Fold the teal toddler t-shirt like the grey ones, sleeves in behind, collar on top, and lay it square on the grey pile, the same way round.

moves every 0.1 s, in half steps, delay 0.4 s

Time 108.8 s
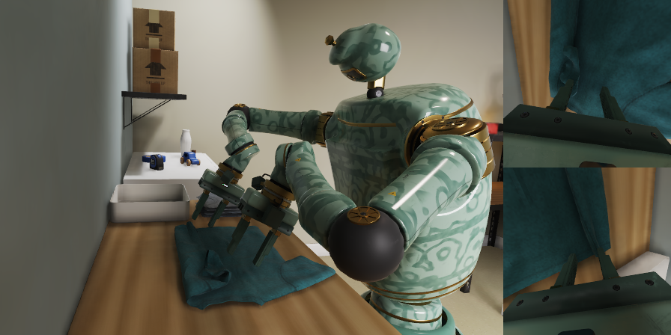C509 R473579489460591490411459478038e492511564 L501576428460591490589541521050e537540364

R521482507504500489500 L521482507
L508492503502500494500
hold
hold
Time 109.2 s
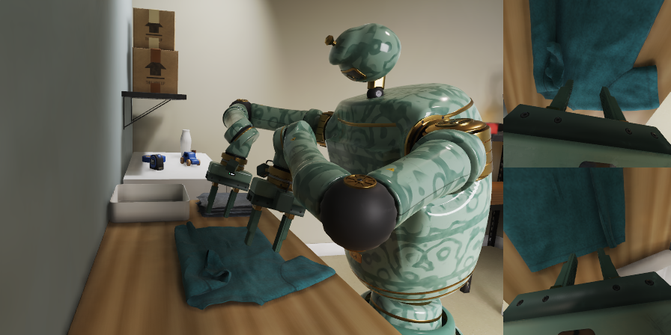C509 R482573491478597494405477477038e492507565 L510570431478597494595523523050e534530364

L492498497501500498493
L485496495503500492500
L477494492504500489500e501508503
L473494491503500486500
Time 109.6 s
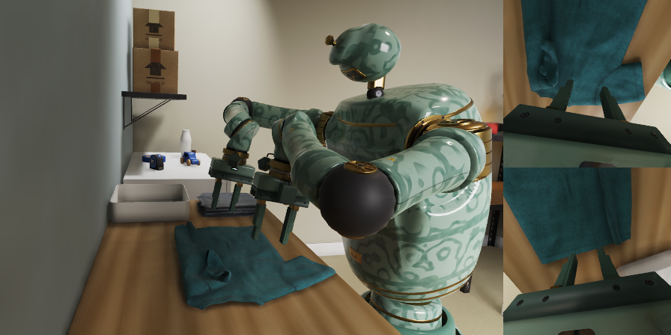C509 R484572491481598495405481476038e493506565 L512568432482598496595518523050e534529364

L468494489503500484500
L463494490504500482500
L460496489507500479500
L458498486507500479500
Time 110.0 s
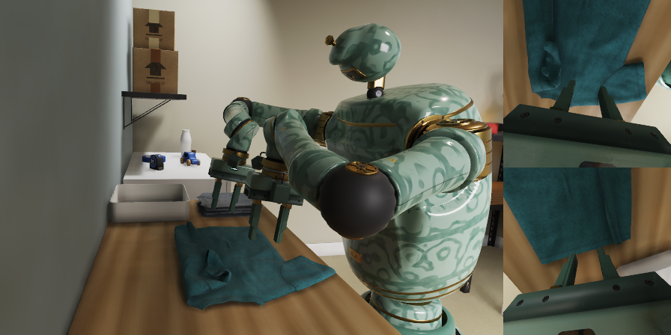C509 R484572491481598495405481476038e493506565 L508567431488599497596512524043e534530364

L456500485507500479500
L454502485505500478500
L452506486506500477500
L454510487506500477500e477504532
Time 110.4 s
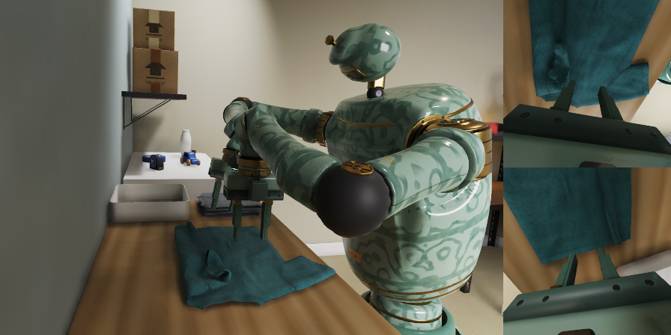C509 R484572491481598495405481477038e493506565 L500567428502600501597497524043e532529366

L458518488505500478500
L464524488505500478500
L470528490504500480500e481496532
L477530492505500485500e484498528
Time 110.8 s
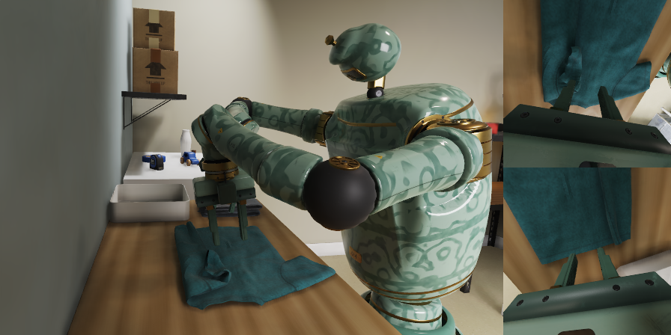C509 R484572491481598495405481477038e493506565 L490567425519598505595480523043e528528371

L485530495503500492500e491510520
L492530497
L498526499
L500520500
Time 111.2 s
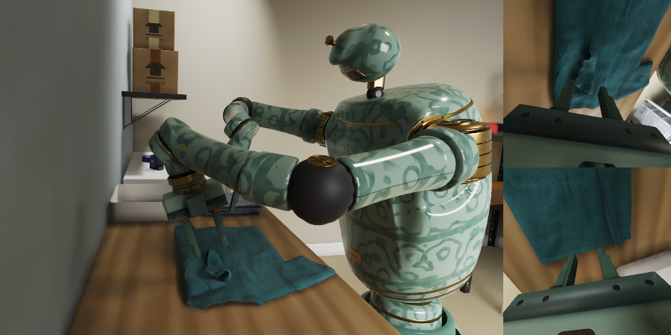C509 R483572491481598495405481476038e493506565 L482573423535593508591464522043e523529378

L502512501
hold
hold
hold
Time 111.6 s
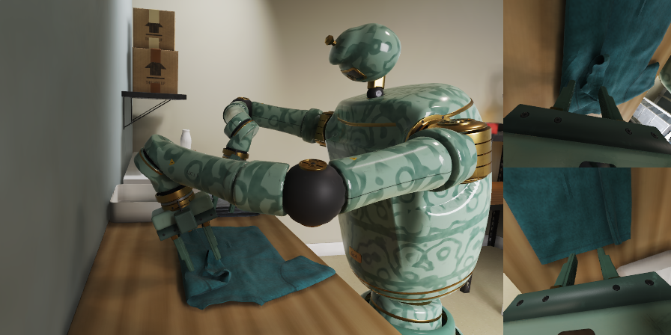C509 R483572491481598495405481476038e493506565 L481579423537593509590462522043e523532380

L504502499
L509506499
L513506500
L515504501
L516502501
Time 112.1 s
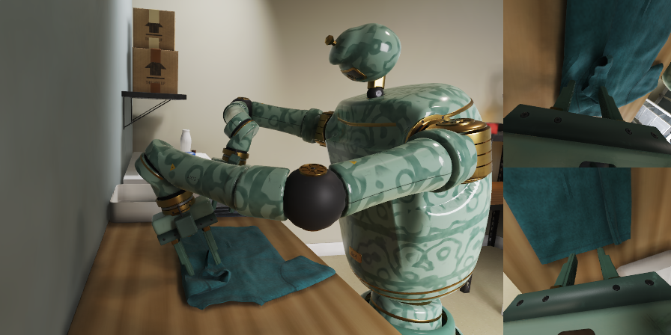C509 R483572491481598495405481477038e493506565 L481580423536593509590463522043e523533380

L518502504
L520500504
L522500505
L520498504
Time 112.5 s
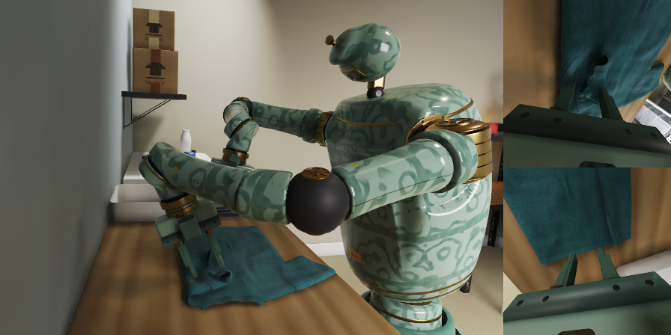C509 R483572491481598495405481477038e493506565 L483581423536593509590463522043e525534378

L517498506
L513500504
L512500502
hold
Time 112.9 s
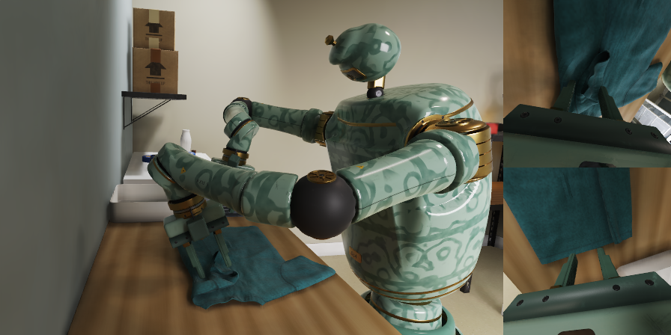C509 R483572491481598495405481477038e493506565 L487581424536593509590463522043e526534375

hold
hold
L500500500
L496500499
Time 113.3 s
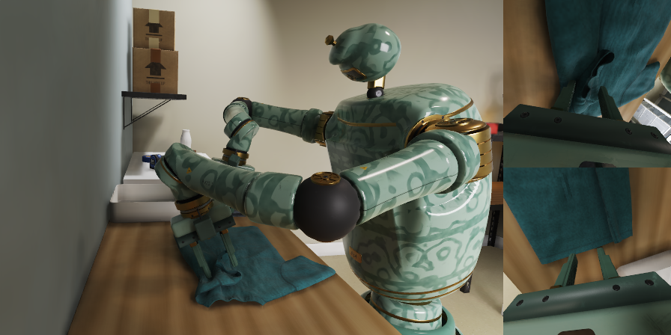C509 R483572491481598495405481477038e493506565 L490581424536593509590463522043e527535374

L490500499
L488500498
L487500496
L485500495
L485500495
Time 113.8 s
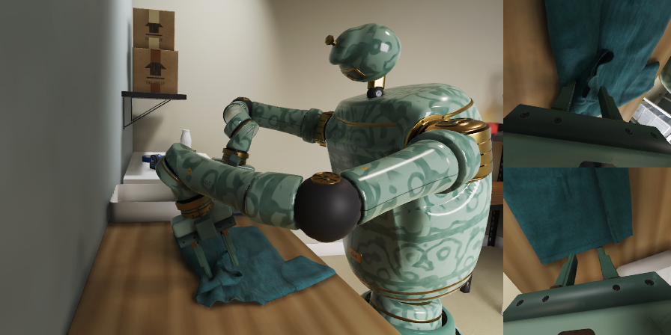C509 R484572491481598495405481477038e493506565 L489581424536593509590463522043e527534375

L484500497
L487500496
L487500496
L488500498
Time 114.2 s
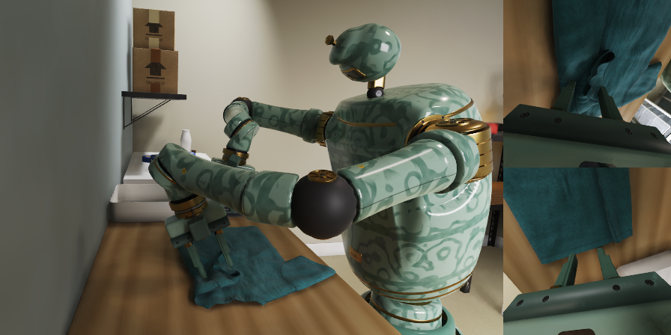C509 R484572491481598495405481476038e493506565 L486581423536593509590462522043e525534377

L490500499
hold
hold
hold
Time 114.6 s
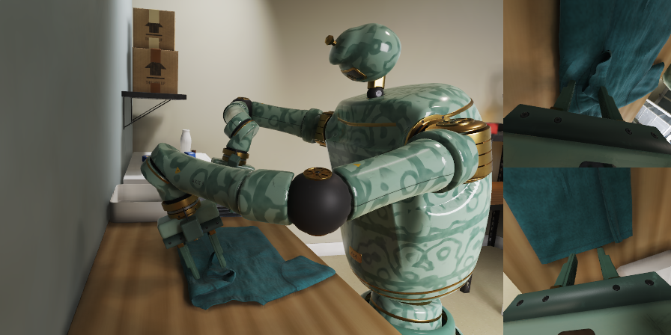C509 R484572491481598495405481476038e493506565 L483581422536593509590462522043e524534379

L500496500
L500492500
L504492501
L509496503
L515498505
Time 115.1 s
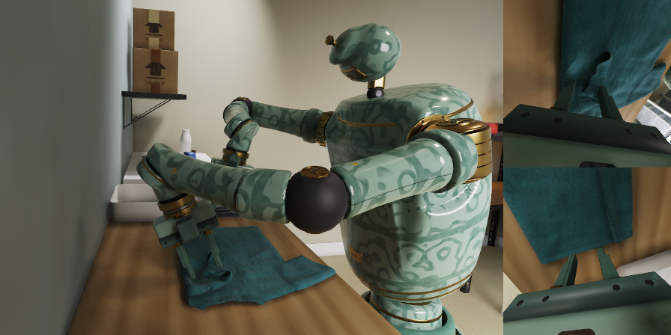C509 R484572491481598495405481476038e493506565 L482581422536593509590463522043e524533379

L518498508
L518498508
L519498506
L518498504
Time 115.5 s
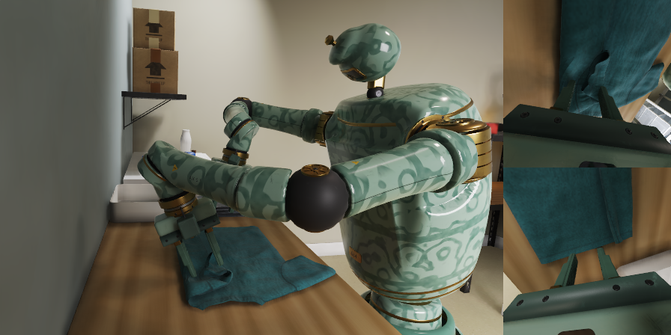C509 R483572491481598495405481476038e493506565 L483580423536593509590463522043e524533378

L516498503
hold
L504500501
hold
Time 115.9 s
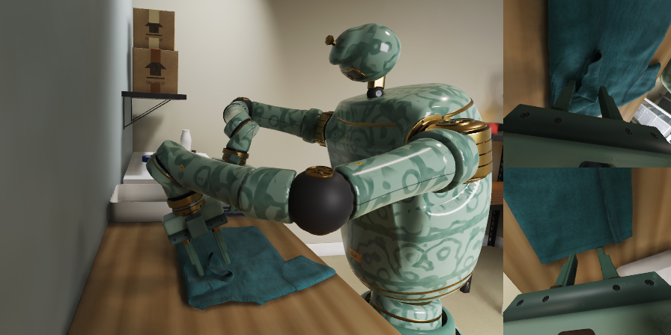C509 R483572491481598495405481477038e493506565 L486580424536593509590463522043e526533376

hold
hold
hold
hold
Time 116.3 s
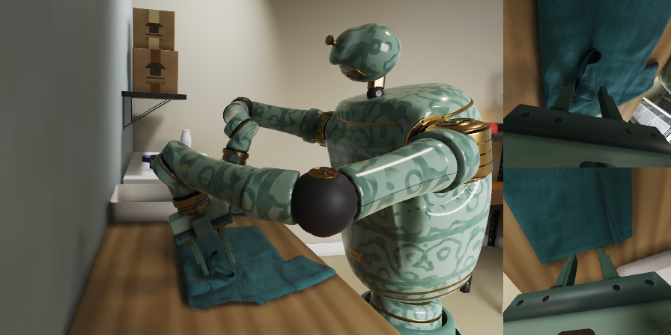C509 R483572491481598495405481477038e493506565 L488580424536593509590463522043e526533375

L507498504e502508501
L515498507
L520500509499500504500
L521500507498500506500
L523500506497500508500
L525500506497500508500
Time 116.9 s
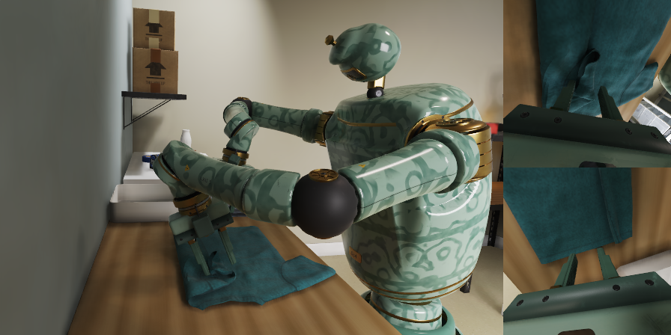C509 R483572491481598495405481476038e493506565 L489580425536593509590463522043e527534375

L525500506497500508500
L525500506499500508500
L525500506499500508500
L527500507497500508500
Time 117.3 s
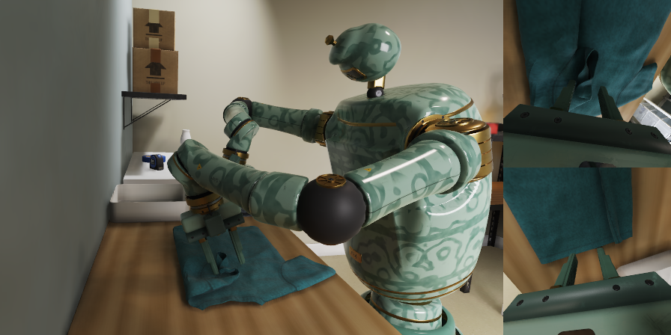C509 R483572491481598495405481476038e493506565 L494581426531595508592468522043e529535372

L527500507497500508500
L527500507497500508500
L527500507497500508500
L527500507497500508500
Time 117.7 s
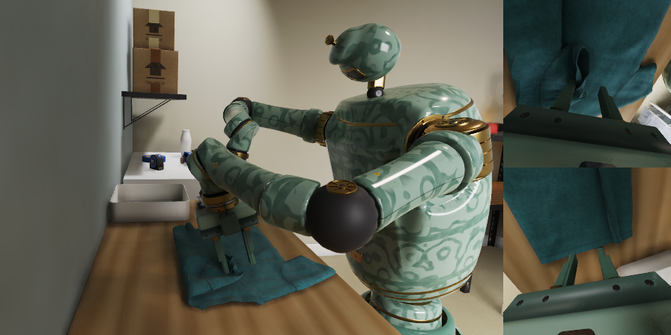C509 R484572491481598495405481476038e493506565 L499581428526596506594474523043e532536369

L527500507499500508500
L527500507499500508500
L527500507497500508500
L525500506497500508500
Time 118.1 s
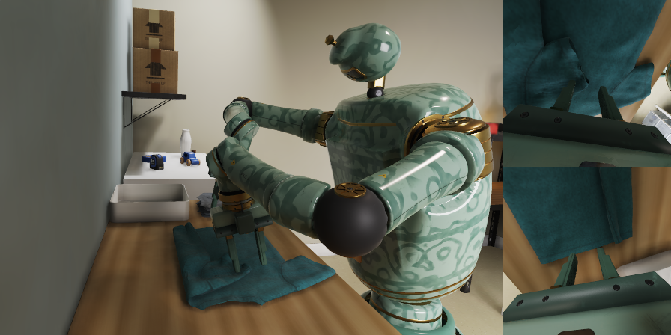C509 R483572491481598495405481477038e493506565 L504581429520598505595480523043e534537366

L525494506498500506500e504504495
L529490508499500504500
L531488508499500504500
L529486508499500504500
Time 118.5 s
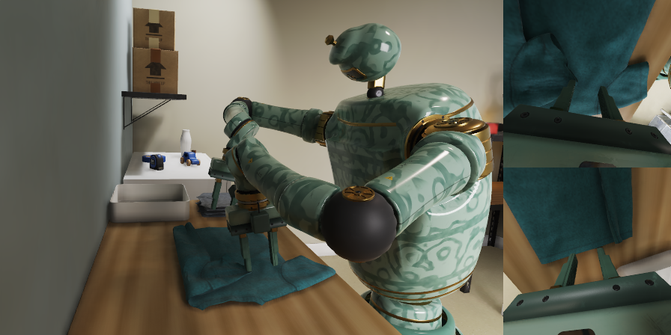C509 R483572491481598495405481477038e493506565 L510581430514599504596486523043e536537364

L520492504
L508496503
L502498501500500500500
hold
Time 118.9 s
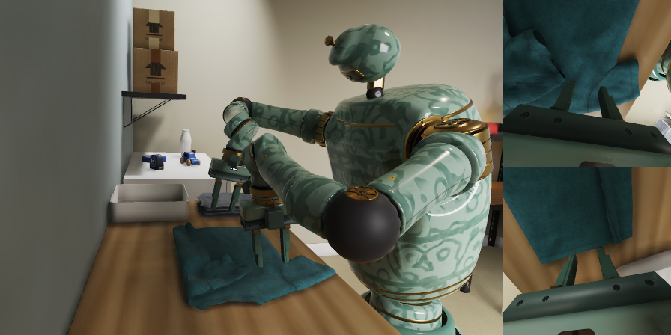C509 R484572491481598495405481476038e492507565 L516579432510599503597489523043e536536363

R503498499500500500496 L502500501500500500492
R508498501501500498500 L508498503497500501500
R513500504 L514496503
R519500506501500496500 L518492502497500503500
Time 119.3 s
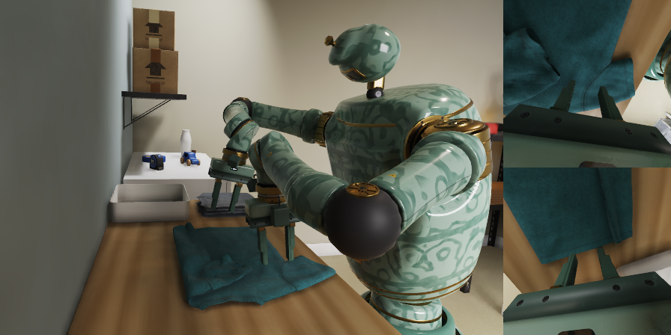C509 R484572491481598495405481477038e492507565 L517579432510599503597489524043e536536363

R525502506502500494500 L525494502495500503500
R529502508502500494500 L528494503493500502500
R531504508502500494500 L530492506493500502500
R533506509503500492500e501498503 L534492507493500502500
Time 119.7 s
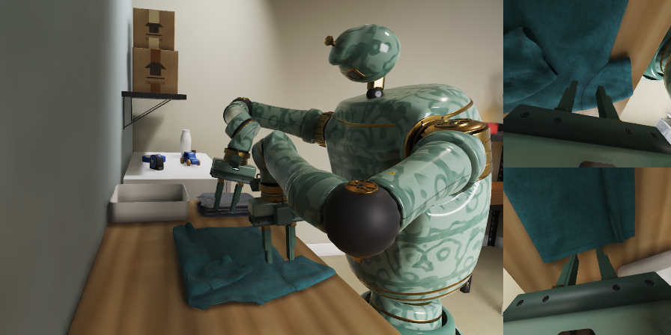C509 R486572492483598496404482476034e493507565 L519578432509600501597491524035e536534363

R535508509503500491500 L534492505493502502500
R537508510503500491500 L537494504492502504500
R537512510501500492500 L538496506492500504500
R533516509501500492500 L538500506492500504500e484490518
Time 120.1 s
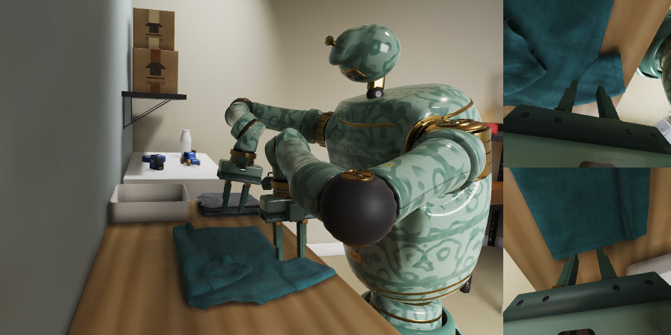C509 R492573493488599497404487476034e493507566 L525577433507600496597494524035e534530364

R531520508503500492500 L536502506493500502500e483494520
R527522507503500492500 L534506505493500502500e484496516
R522524505503500492500 L530510506
R516524503502500494500 L523514506497500501500
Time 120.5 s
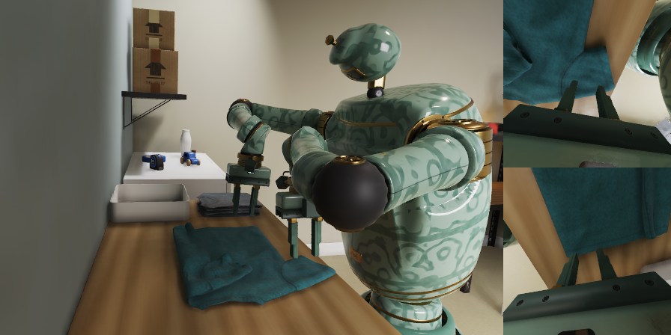C509 R499576495494600498403493476034e493509567 L533577434504599490597498524035e531527366

R512524502501500496500 L518518504
R506520502 L510518501
R504516501 L506514502
L504508501
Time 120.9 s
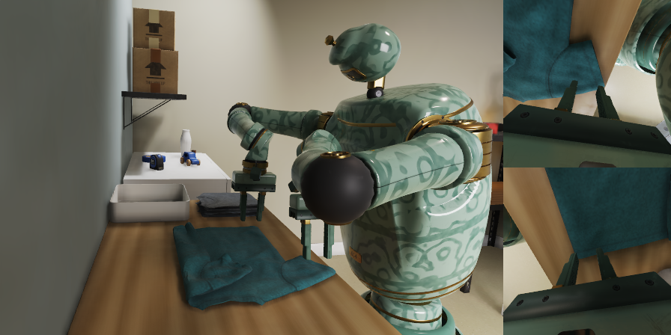C509 R504581496499600500403499476034e492512566 L539579435503599487597500524035e529527370

hold
hold
hold
R500502500 L501502498
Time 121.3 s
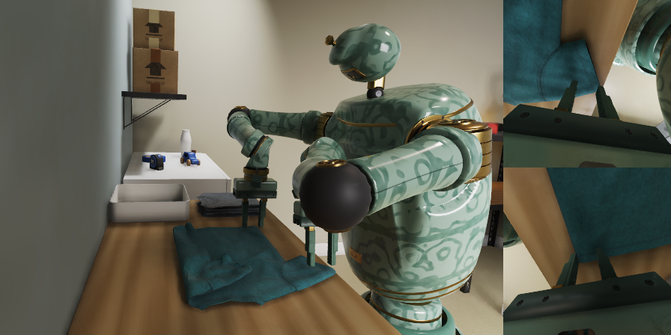C509 R505584496500600500403500476034e492514566 L540582435503599487597500524035e529530370

R500506500 L501506498
R500510500 L501510498
R500510500 L499512497
R500510500 L499510497
R500508500 L501508498
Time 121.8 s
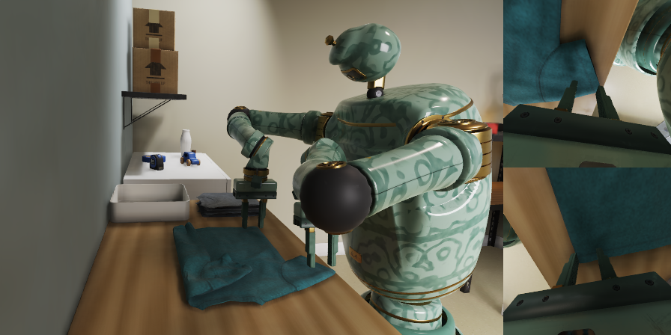C509 R504585496499600500403500476034e492514566 L540583435503599487597500524035e529530370

hold
hold
hold
L500502500
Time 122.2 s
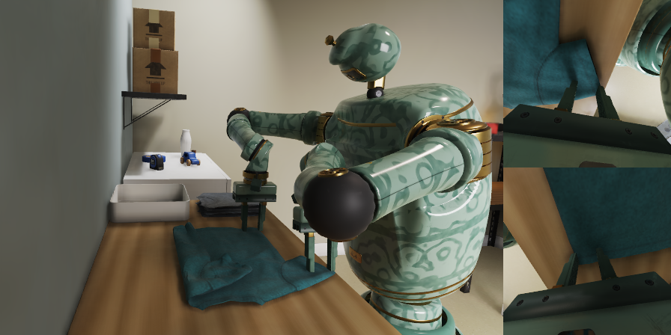C509 R504586496499600500403499476034e492515565 L540585434503599487597500524035e530532369

L500506500
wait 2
R498506499 L498504499
R498506499499500497496 L498504499498500499496
R496506499 L496504499
R494506498500500500494 L494504498500500500496
R494506498 L494504498
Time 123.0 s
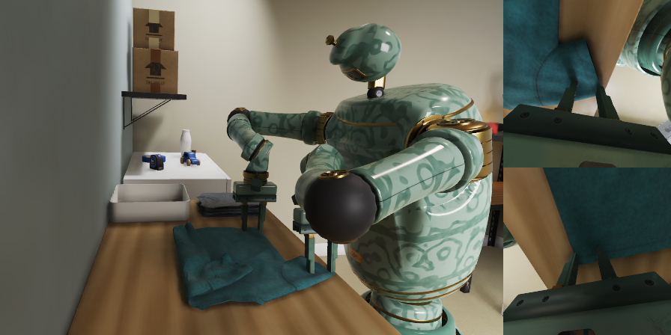C509 R504586496499600500403499476034e492515565 L540585434503599487597500524036e530533369

R496506499500500500496 L495504496500500500496
R494506498 L492504497
R494506498501500498496 L494504498500500500495
R494506500 L494504498
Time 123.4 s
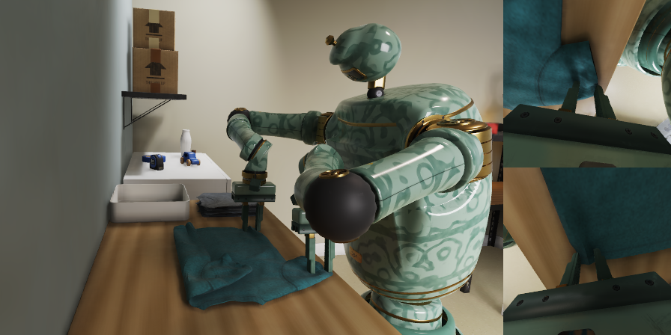C509 R504586496499600500403499476025e492515565 L539585434504599487597500524028e530533369

R496506501500500500496 L494504498499500502496
R494506500 L492504497
R494506498500500500497 L492504497498500499496
R494506498 L492504497
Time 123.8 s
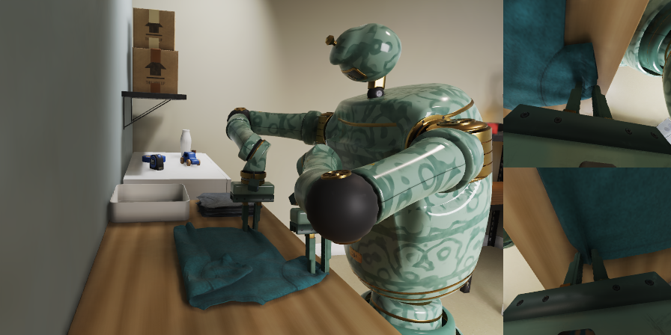C509 R503586496500600500403500476017e492515565 L538585434504599487597499524019e531533368

R494506500500500500497 L492504497500500500496
R494506500
L494504498499500502500
R496506499 L494504498499500502495
